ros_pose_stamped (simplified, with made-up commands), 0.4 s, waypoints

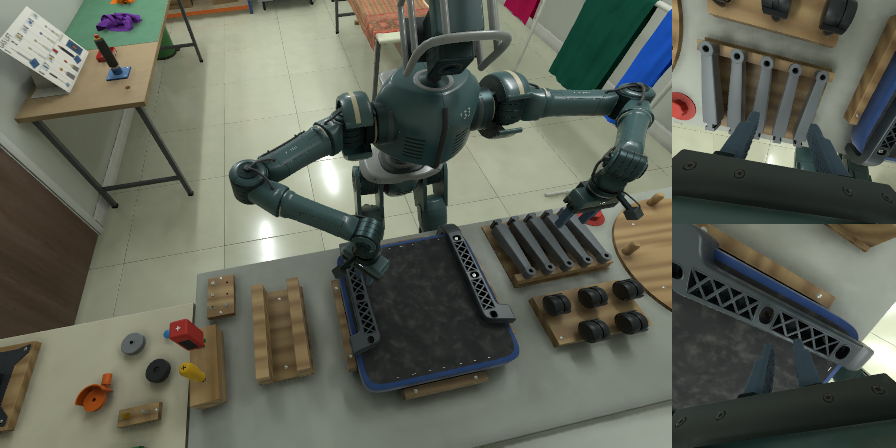R 382 -252 149, 0 0 -100, -76 -65 0, 24. L 365 326 223, 0 0 -100, 1 -100 0, 60. Base. Camera 766 -377 968, -57 8 -82, 18 98 -3
right_pose: {position: {x: 0.3822, y: -0.2523, z: 0.1486}, orientation: {x: -0.909, y: 0.418, z: 0.000, w: 0.002}}
right_gripper: {position: 0.0241}
left_pose: {position: {x: 0.3653, y: 0.3259, z: 0.2227}, orientation: {x: 1.000, y: 0.003, z: 0.001, w: 0.000}}
left_gripper: {position: 0.0602}
base: {forward: 0.0000, left: 0.0000, turn_left: 0.000}

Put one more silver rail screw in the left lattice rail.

right_pose: {position: {x: 0.3645, y: -0.4028, z: 0.1453}, orientation: {x: -0.909, y: 0.417, z: 0.000, w: -0.001}}
left_pose: {position: {x: 0.3648, y: 0.3259, z: 0.2220}, orientation: {x: 1.000, y: 0.003, z: 0.001, w: 0.000}}
base: {forward: 0.0000, left: -0.0001, turn_left: 0.000}
